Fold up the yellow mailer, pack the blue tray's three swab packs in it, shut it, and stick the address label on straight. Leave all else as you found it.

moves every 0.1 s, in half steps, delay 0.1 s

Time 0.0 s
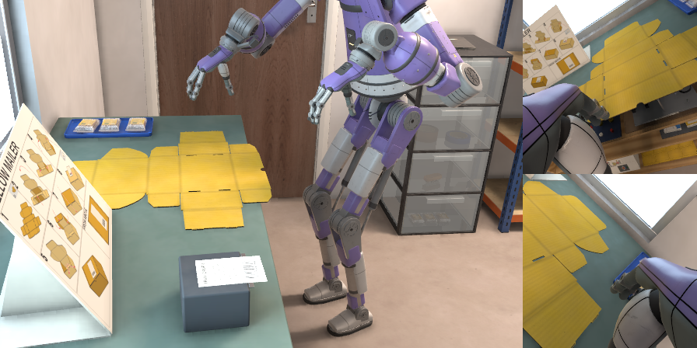C526 R467633664500600500408500460096t515488623i521606624m504606625r487607622e499611745 L548624601500600500592500540096t515512623i521394624m504394625r487393622e633611628

hold
L500510489503502491500
L501528473505506477500
L501540462507508467500
L504542462508506466500
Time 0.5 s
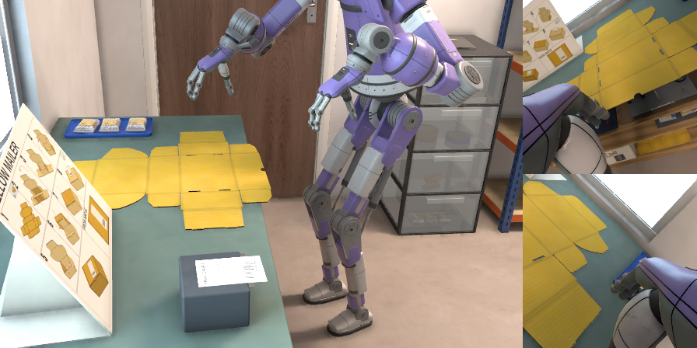C526 R467633664500600500408500460096t515488623i521606624m504606625r487607622e499611745 L549628598511599503592489537096t515512623i521394624m504394625r487393622e632609623

L517540466508506466500
L531540474507508467500
L554538485505508469500
L578534501507506473500
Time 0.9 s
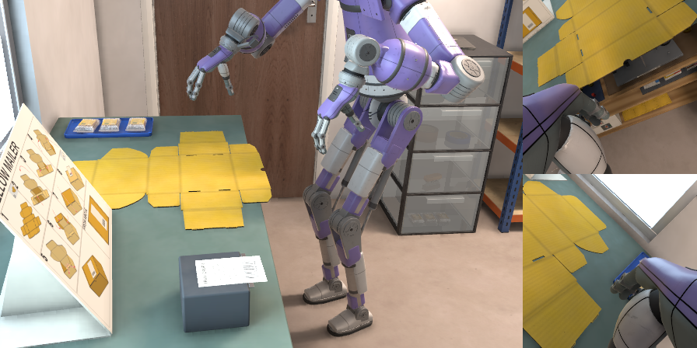C526 R467633664500600500408500460096t515488623i521606624m504606625r487607622e499611745 L554636591536593507588464531096t515512623i521394624m504394625r487393622e628602612

L593530513505504477500
L598528520504504479500
L596528519504504479500
L598528517505504477500
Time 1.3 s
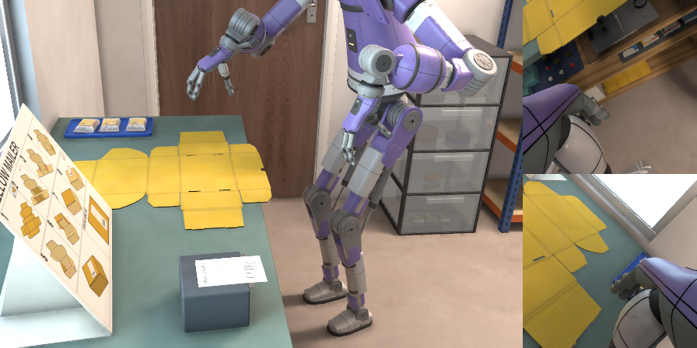C526 R467633664500600500408500460096t515488623i521606624m504606625r487607622e499611745 L574643594551586509582449526096t515512623i521394624m504394625r487393622e637600617

L595526517505506477500
L598528517505506477500
L571520513503504483500
L531508505
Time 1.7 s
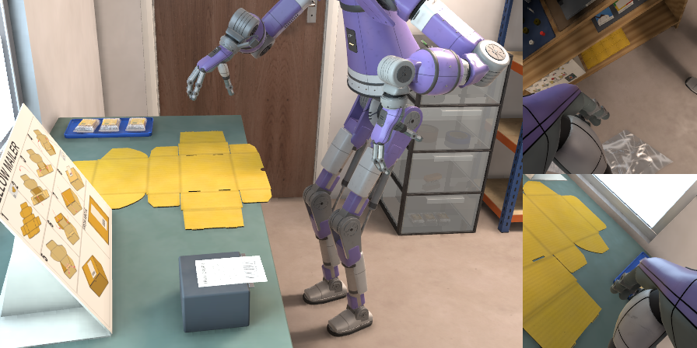C526 R467633664500600500408500460096t515488623i521606624m504606625r487607622e499611745 L595648598564576510573436521096t515512623i521394624m504394625r487393622e648596627

hold
hold
hold
hold
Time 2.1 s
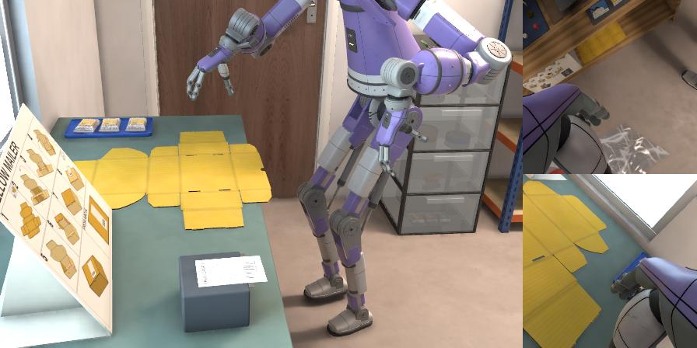C526 R467633664500600500408500460096t515488623i521606624m504606625r487607622e499611745 L597648598566575509572434521096t515512623i521394624m504394625r487393622e649594628

hold
B500502499
B500505498
B501509497
B501512495
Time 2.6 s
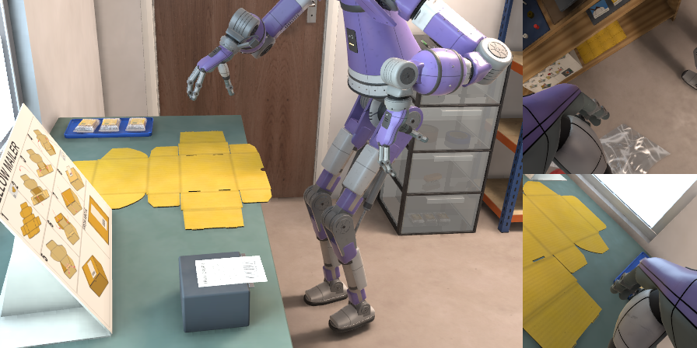C526 R467633664500600500408500460096t515488623i521606624m504606625r487607622e499611744 L597648597566575509572434521096t515512623i521394624m504394625r487393622e649594627

B501516494
B501519492
B502522491
B502525490
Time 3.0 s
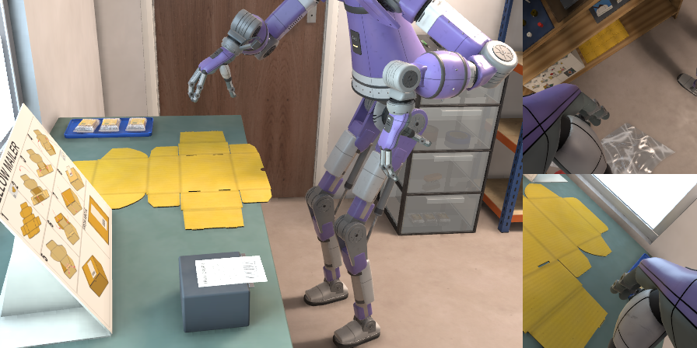C526 R469633659500600500407500462096t515488623i521606624m504606625r487607622e502611740 L597648590566575508573434520096t515512623i521394624m504394625r487393622e650594620

B502527489
B502529488
B503532487
B503534487
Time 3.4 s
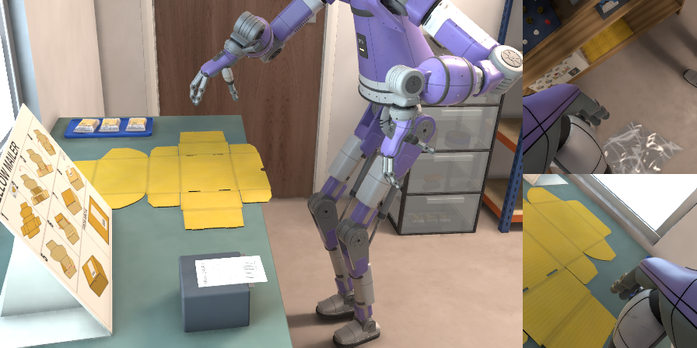C526 R471633652500600500406500466096t515488623i521606624m504606625r487607622e506611731 L597648578566575505573434517096t515512623i521394624m504394625r487393622e651594607

B503536486
B503537485
B503538485
B503538485
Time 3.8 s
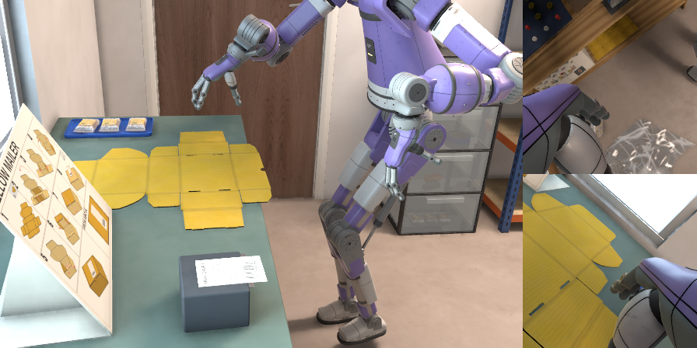C526 R473633642500600500405500470096t515488623i521606624m504606625r487607622e512611720 L596648562566575503574434514096t515512623i521394624m504394625r487393622e651594589

B503539484
B503540484
B503540484
B503540484
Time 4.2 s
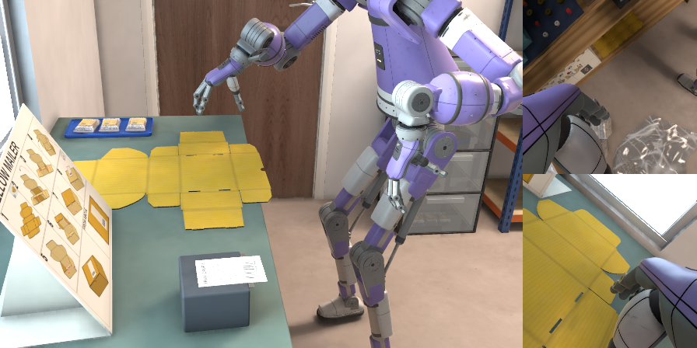C526 R475633631500600500403500474096t515488623i521606624m504606625r487607622e518611707 L594648546566575500575434510096t515512623i521394624m504394625r487393622e651594571

B503538485
B503538485
B503536486
B503534486
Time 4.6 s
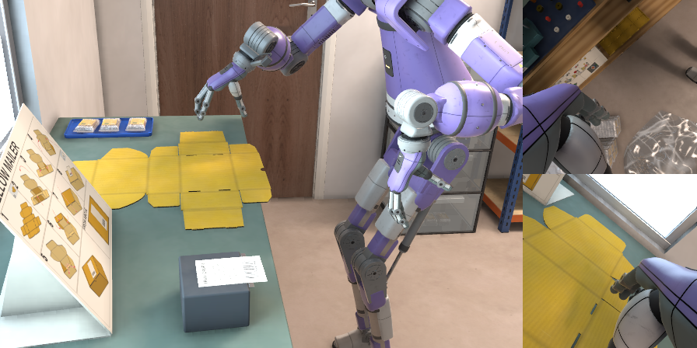C526 R477633620500600500402500479096t515488623i521606624m504606625r487607622e523611694 L592648530566575497575434507096t515512623i521394624m504394625r487393622e649594552

B502532487
B502530488
B502527489
B502525490
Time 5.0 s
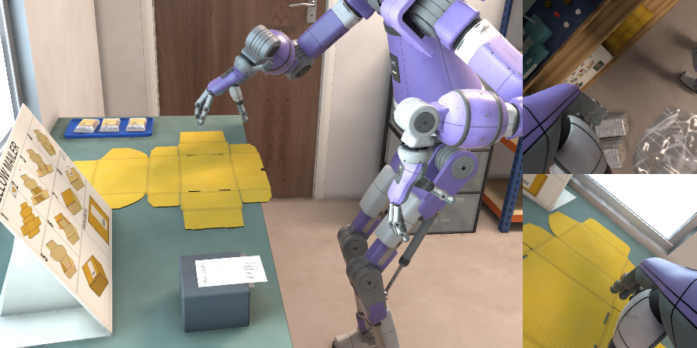C526 R478633611500600500402500482096t515488623i521606624m504606625r487607622e527611683 L590649516566575494575434504096t515512623i521394624m504394625r487393622e648594536

B502523491
B502519492
B501517493
B501513495
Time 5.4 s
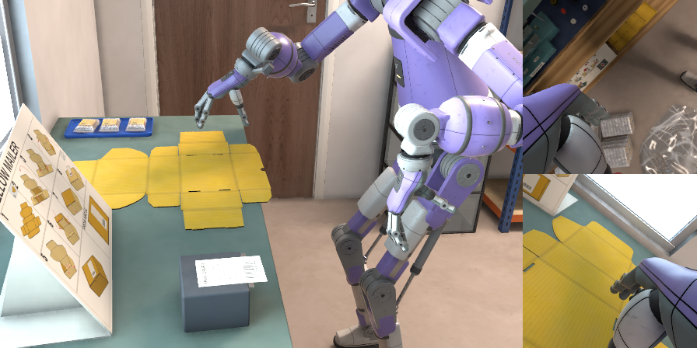C526 R478633605500600500401500485096t515488623i521606624m504606625r487607622e529611676 L587648508566575492575434502096t515512623i521394624m504394625r487393622e646594525

B500509497
B500506498
hold
hold
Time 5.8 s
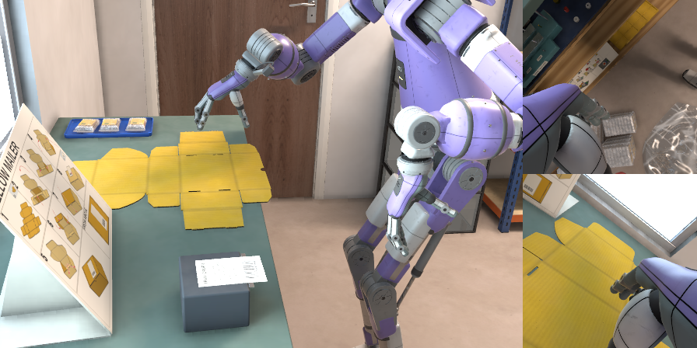C526 R479633603500600500401500486096t515488623i521606624m504606625r487607622e530611672 L587648504566575492575434501096t515512623i521394624m504394625r487393622e645594520

hold
hold
R501510499e507518493 L503508500e500504500
R503528500500500497500e514542486 L503522500500500497500e500510500
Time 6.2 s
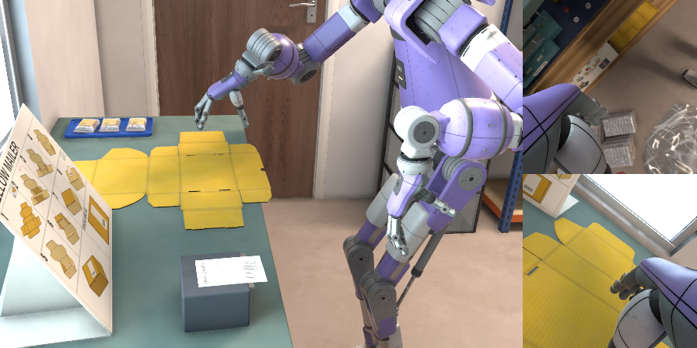C526 R479633603500600500401500486096t515488623i521606624m504606625r487607622e530611672 L587648504566575492575434501096t515512623i521394624m504394625r487393622e645594520

R504544501e515564481 L503534500e499522499
R501548501e514574480 L503544500e500530500
R500556500e515578479 L501554501e500536503
R500550500e514570480 L500552500e499536501
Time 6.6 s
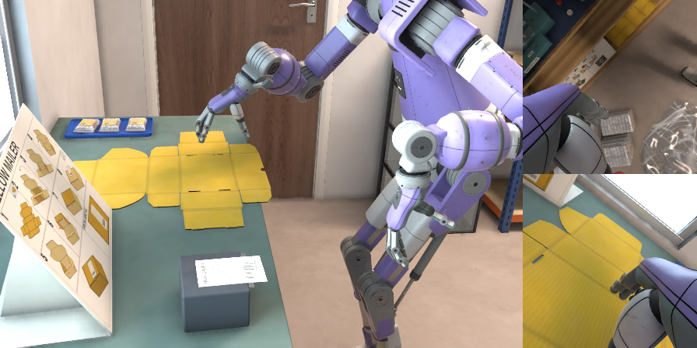C526 R479643603502600500401502486096t515488623i521606624m504606625r487607622e534623669 L588657504567574492574433501096t515512623i521394624m504394625r487393622e645599520

R500544500e508562483 L499544499e499534501
R499538499e504556484 L499540499e499534501
R499536499e504554484 L499538501e499534501
R500536500e506554486 L499538501e500534500
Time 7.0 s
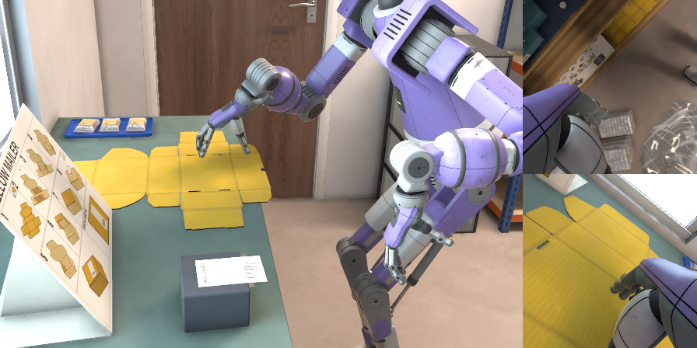C526 R479653603501600500401501486096t515488623i521606624m504606625r487607622e536637665 L588667504567574492574433501096t515512623i521394624m504394625r487393622e645606520

R500538500e507554484 L499542499e500534500
R497536500e510552484 L499542499e500534500
R499540499e511550483 L499540499e500532500
R500548500501500499500e515552484 L497540500501500501500e500532500
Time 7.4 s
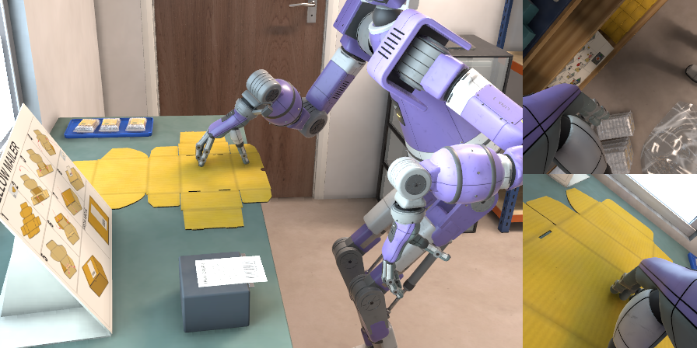C526 R479659603499600499401499486096t515488623i521606624m504605624r487607622e537649662 L588676504566574492575433502096t515512623i521394624m504394625r487393622e645613520

R501556501e517552483 L496536499e501530501
R501560501m501503502e518550481 L494526500e501528501
R496504499500500500500t501505502i500499501m501502503r500499500e499504499 L496500499e500502500
Rt502506502m502503503e500492508 Le500492500
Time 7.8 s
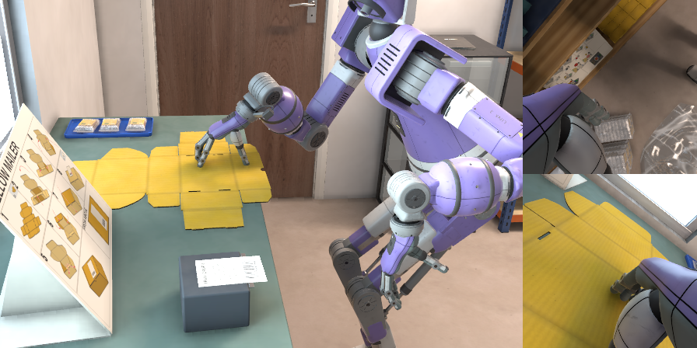C526 R478659602497600499401497487096t514485622i521606624m503604623r487607622e538657656 L588682504566575492575434501096t515512623i521394624m504394625r487393622e644620520

Rt502505501r500499500 L497496500
Rt501501500m500499499
hold
R500508500
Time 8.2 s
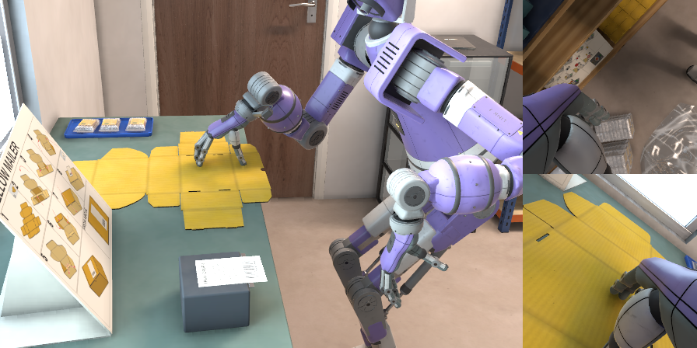C526 R478659602496600499401496486096t515490623i521604624m504606625r487605622e537656657 L587681504566575492575434501096t515512623i521394624m504394625r487393622e645619520

Rm500499500 Lm500502500
Li498500500m500519499r500511501
Li496500500m500544485r500542494
Li495500500m502554462r502563467
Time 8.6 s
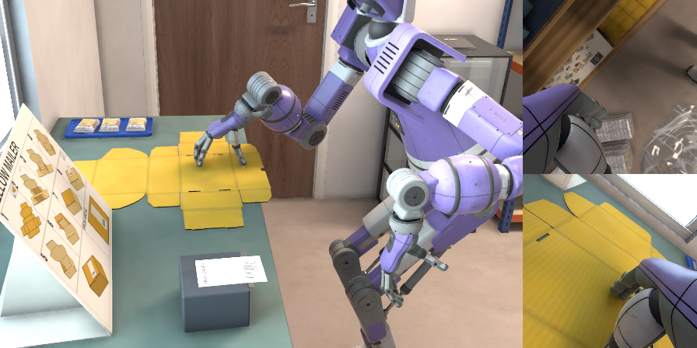C526 R477659602497600498401497486096t515490623i521604624m504605625r487605622e537656657 L587681504566575492575434501096t515512623i520394624m504407625r487401622e645619520

Rm499500501 Lm502540457r503549448
Rt500500499 Li498500500m502516470r502522457
Rt500498498 Lr501503478
Rt500496498 Lm500501494r500500492
